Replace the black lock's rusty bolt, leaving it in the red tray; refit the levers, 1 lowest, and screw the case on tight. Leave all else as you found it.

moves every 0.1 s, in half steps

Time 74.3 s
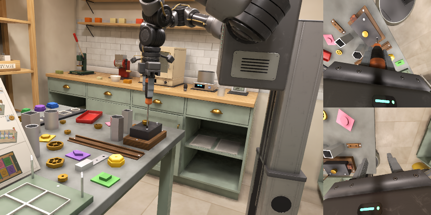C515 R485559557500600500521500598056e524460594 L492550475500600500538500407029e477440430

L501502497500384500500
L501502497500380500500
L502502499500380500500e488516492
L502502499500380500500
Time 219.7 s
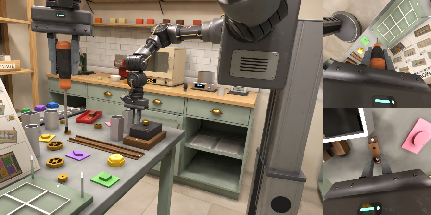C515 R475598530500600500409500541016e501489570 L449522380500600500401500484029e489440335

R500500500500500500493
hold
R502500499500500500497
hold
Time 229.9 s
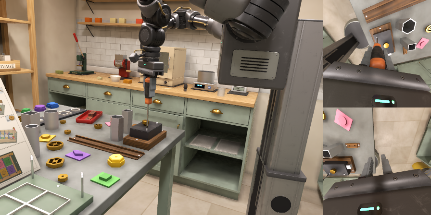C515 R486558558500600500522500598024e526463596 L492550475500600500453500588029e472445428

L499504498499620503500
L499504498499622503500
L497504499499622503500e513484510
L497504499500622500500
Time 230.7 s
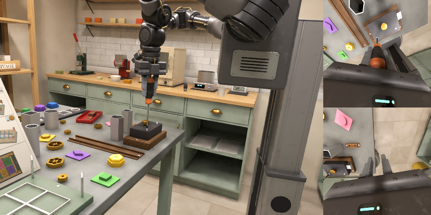C515 R486558558500600500522500598024e526463596 L492550475500600501594500534029e476439431

L497506499500622500500
L498506501500620500500e499506503
L500506500501620502500
L497506499500620500500
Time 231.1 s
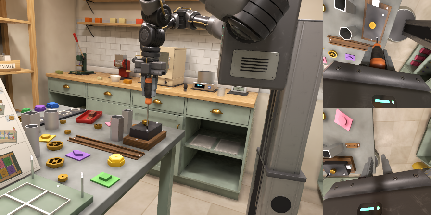C515 R486558558500600500522500598024e526463596 L491550475500600500587500451029e478437432

L497506499500620500500e496506502
L500506500500612500500
L500506500500574500500
L499506498500530500500
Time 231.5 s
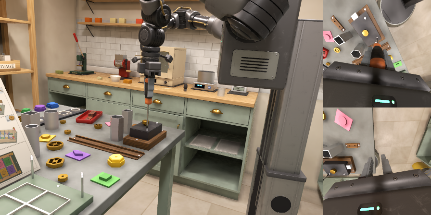C515 R486558558500600500522500598024e526463596 L491550475500600500533500406029e478437432

hold
R500500500
hold
L500498500
L500486500
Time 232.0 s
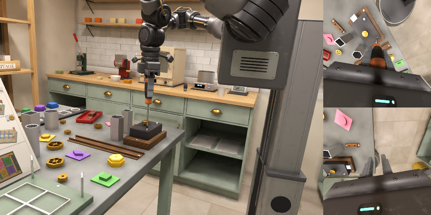C515 R486559558500600500522500598024e526463596 L491550475500600500530500405029e478437432

L500480500500474500500
L500486500500430500500
L502496499500394500500
L502500499500382500500
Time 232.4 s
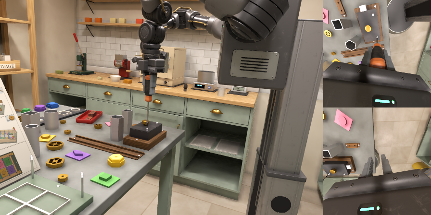C515 R486558558500600500522500598024e527463596 L492548475500600500575500434029e477437430

L500500500500380500500
L500498500500380500500
L502500499500382500500e491512495
L502500499500382500500
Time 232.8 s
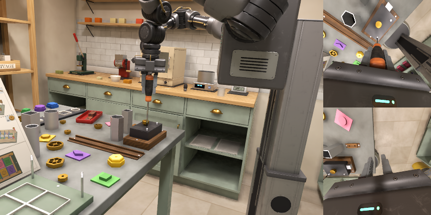C515 R486559558500600500522500598024e527463596 L491548475500600500599500513029e474441428

L502500499500380500500
L500498500500380500500
L500498500500382500500e493512499
L500500500500382500500
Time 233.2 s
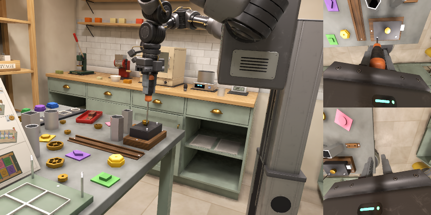C515 R486558558500600500522500598024e527463596 L491547475500600500556500583029e472444427

L500500500500380500500
L501500502500380500500e495512498
L500500500500380500500
L502500499500380500500
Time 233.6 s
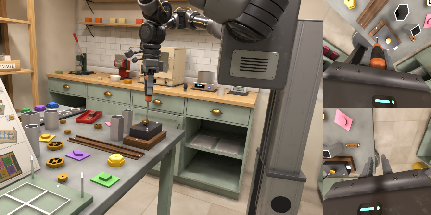C515 R486558558500600500522500598024e526463596 L491548475499600500473499596029e470447426

L502500499499382498500
L500500500499380498500e492516497
L500500500500380500500
L500498500498380501500
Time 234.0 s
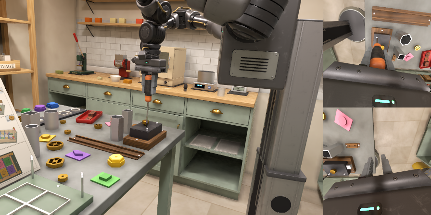C515 R486558558500600500522500598024e527463596 L491548475500600500410500543029e469450426

L502502499500380500500e495514498
L499508498500380500500
L499514498500408500500
L500516500500452500500
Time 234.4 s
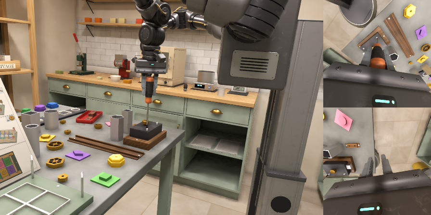C515 R486558558500600500522500598024e527463596 L491549475500600500404500472029e467455425

L500514500500512500500
L500512500500570500500
L500512500500606500500e505492507
L500512500499620498500e508486508
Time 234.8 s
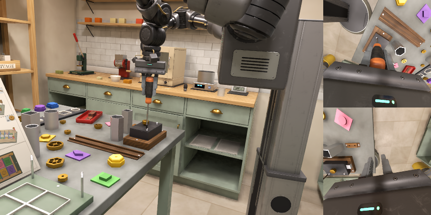C515 R487558558500600500522500598024e527463596 L492549475499600500402499521029e468454426

L500512500499622498500e508488508
L501512497499622498500e504492505
L501512497502624499500e506490504
L501512497500624500500
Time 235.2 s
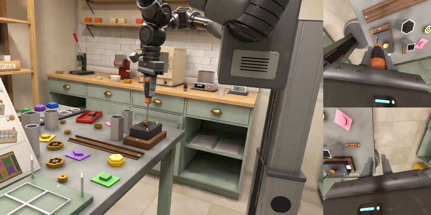C515 R487558558500600500522500598024e526463596 L492549475499600501452499588029e469450427

L499514498499622498500
L499514498499622498500
L499514498499624498500e508492508
L499514498498624501500e509488511
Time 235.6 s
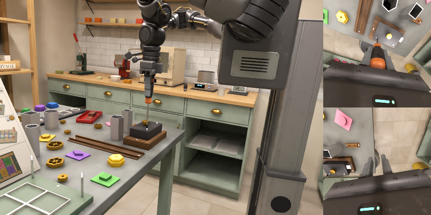C515 R486558558500600500522500598024e526463596 L492549475500600501535499594029e471447427

L498514496498624501500e509490511
L498514496500622500500e508492510
L498514496500622500500
L497514497498622501500
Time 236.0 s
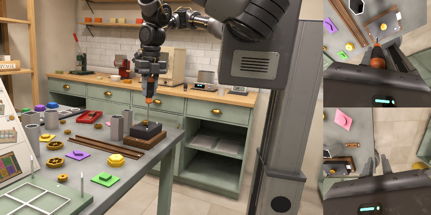C515 R487558558500600500522500598024e527463596 L492550475500600501594500535029e473443428

L497514497498622501500
L497514497498624501500e510490513
L497514499501624502500e513488516
L497514499501622502500e513490516
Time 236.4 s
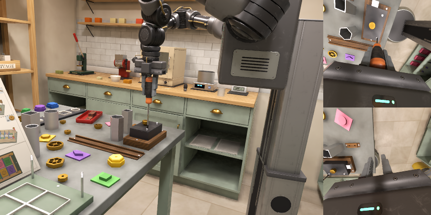C515 R487558558500600500522500598024e526463596 L492550475501600501587500451029e475440430

L497514499501622502500e513492516
L496514500500622500500
L496514500500596500500
L498514501501552502500
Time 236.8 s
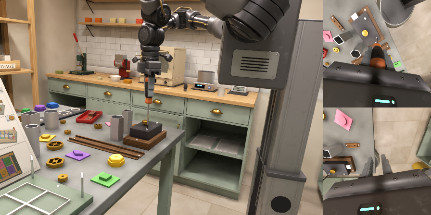C515 R487558558500600500522500598024e526463596 L492550475501600500533499406029e477437431

hold
hold
hold
L496496500
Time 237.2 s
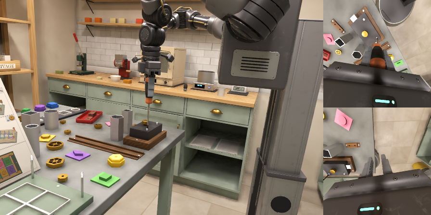C515 R487558558500600500522500598024e526463596 L492550475500600500531500405029e478437432

L496480500500494500500
L497478499500454500500
L502488499500410500500e497500493
L504498498500388500500e491510495
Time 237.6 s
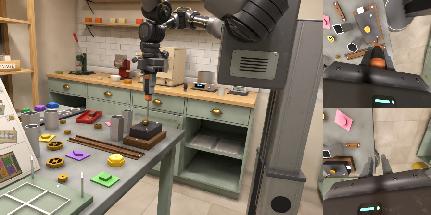C515 R486558558500600500522500598024e527463596 L491547475500600500567500426029e477436430

L502500499500382500500
L500500500500380500500
L498500501500380500500e489516494
L500500500500380500500
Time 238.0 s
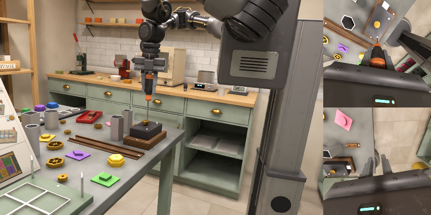C515 R486559558500600500522500598024e527463596 L491547475500600500600500502029e475439428

L502500499500380500500e492512497
L502500499500380500500
L502500499498380501500
L500500500498380501500
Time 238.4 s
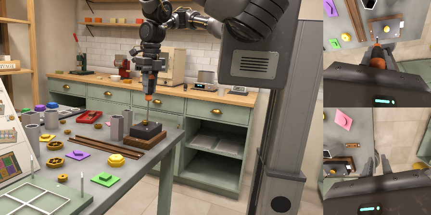C515 R486558558500600500522500598024e527463596 L492547475500600500564500577029e473442427

L500500500500382500500e492514497
L500500500500380500500
L502500499500380500500
L500500500500382500500e495512498
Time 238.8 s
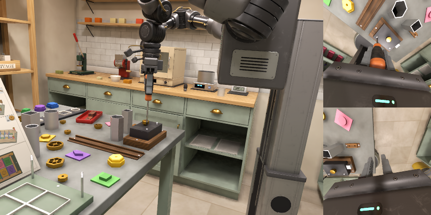C515 R486558558500600500522500598024e526463596 L492547475500600500484500599029e471446426

L500500500500382500500
L500498500500380500500
L500500500500380500500
L500500500500380500500e493514499
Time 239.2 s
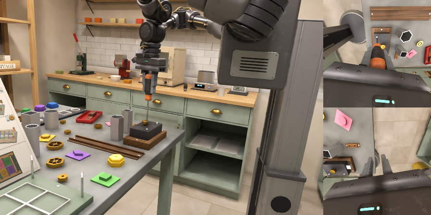C515 R486558558500600500522500598024e527463596 L491547475500600500415500552029e469449426

L500500500500382500500
L500498500500382500500
L502500499499388498500e495514498
L502500499499428498500
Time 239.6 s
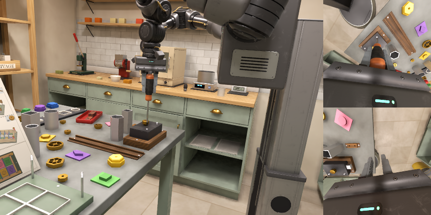C515 R486558558500600500522500598024e526463596 L491547475500600500403500475029e468452425

L500500500500470500500
hold
hold
hold
L502506499
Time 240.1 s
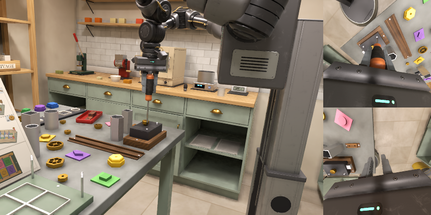C515 R486558558500600500522500598024e526463596 L491547475500600500405500470029e468452425

L502512499
L500510500
L500506500
L502508499
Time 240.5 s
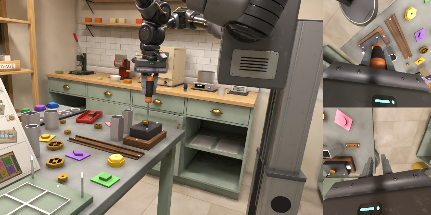C515 R486558558500600500522500598024e526463596 L491549475500600500405500470029e467454426

L502514499
hold
hold
hold
L500504500
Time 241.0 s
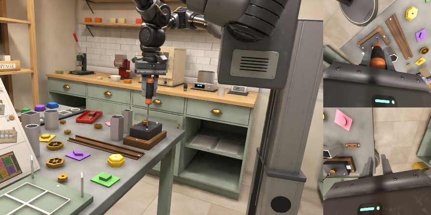C515 R486558558500600500522500598024e526463596 L492550475500600500405500470029e467455426

L502504499500508500500
L502506499500546500500
L502506499500590500500
L500506500500614500500e506488504
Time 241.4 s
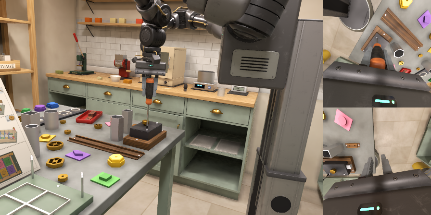C515 R486558558500600500522500598024e526463596 L492550475499600500401499511029e468454426

L500506500500622500500
L500506500500620500500e509484507
L502506499500622500500
L502506499500622500500
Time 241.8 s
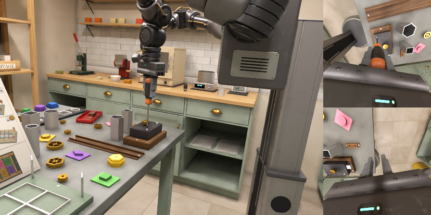C515 R486558558500600500522500598024e526463596 L492550475500600500444500583029e469450427

L501506497500622500500
L499506498500620500500e509484507
L499506498500620500500
L500506500500620500500
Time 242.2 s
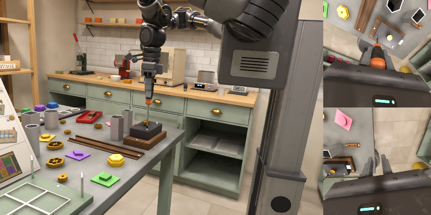C515 R486558558500600500522500598024e526463596 L492550475500600500525500597029e471447428

L500506500500622500500
L500506500500622500500e509486507
L500506500500622500500
L500506500500622500500
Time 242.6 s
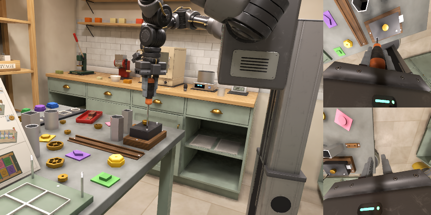C515 R486558558500600500522500598024e526463596 L492550475499600500590500544029e473444429

L500506500499622498500e510488509
L500506500499622498500
L500506500499622498500
L500506500500622500500e510488509
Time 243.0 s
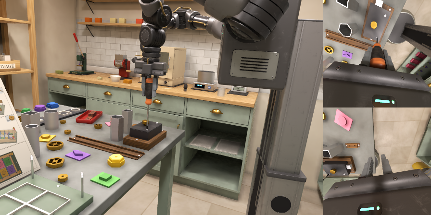C515 R486558558500600500522500598024e526463596 L492550475500600500592500461029e475441431

L500506500501620497500
L500506500499620498500e513486512
L500506500500614500500
L502506499500574500500
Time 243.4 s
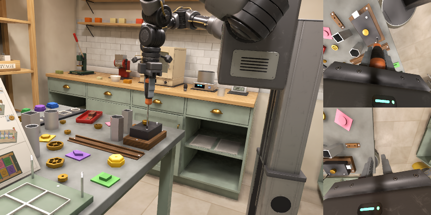C515 R486558558500600500522500598024e526463596 L492550475500600500536500407029e478437432

L500506500499530498500
L500506500499506498500
hold
hold
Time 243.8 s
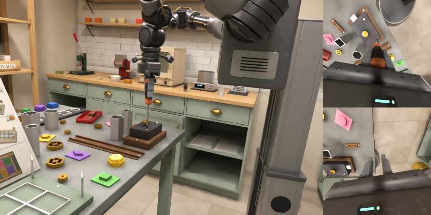C515 R486558558500600500522500598024e526463596 L491550475500600500531500405029e478437432

L502492499
L502482499500492500500
L502482499500452500500
L499490498500410500500e494502492
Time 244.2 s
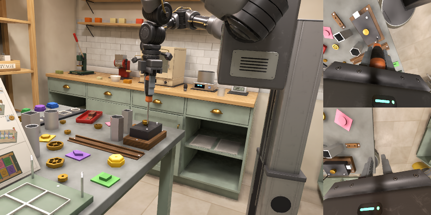C515 R486558559500600500522500598024e527463596 L492548475500600500551500414029e478436431

L499498498500386500500e491510493
L500500500500382500500
L502500499500382500500
L500500500500382500500e489514494
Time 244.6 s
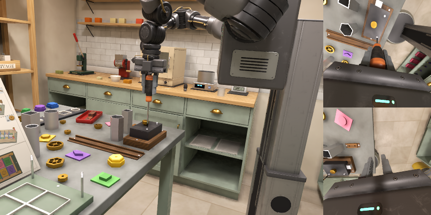C515 R486558558500600500522500598024e527463596 L492548475500600500598500481029e476438429

L502500499500382500500
L502500499500382500500
L502498499500380500500e491514495
L501500502500380500500
